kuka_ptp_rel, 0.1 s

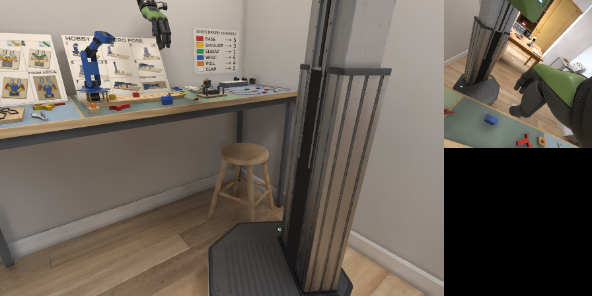R joints -55 139 90 66 34, 401 -310 1021, -7 9 -99, -47 88 11, 40, tips 14 20 124, 24 75 125, 6 75 125, -10 40 66. Torso joints 760. Base. Camera 249 659 990, -7 -93 -37, -100 7 0

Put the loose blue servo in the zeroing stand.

PTP_REL {A1 0.10, A2 -0.01, A3 0.08, A4 0.00, A5 0.05}
GRIP(40.4)
SET_torso({t1 -10.1})
